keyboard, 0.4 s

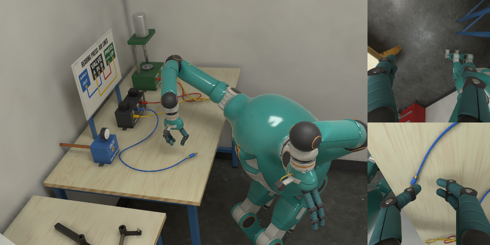R -134 1071 1419, 4 100 7, -92 1 38, 30, tips 0 -24 146, 12 24 147, -12 23 147. L 232 804 738, 0 100 0, -47 0 88, 126, tips 0 75 145, 12 -74 147, -12 -74 147. Base. Camera 1989, -5 56 83, 100 10 0

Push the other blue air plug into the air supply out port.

R> d28 f11 e30 x1
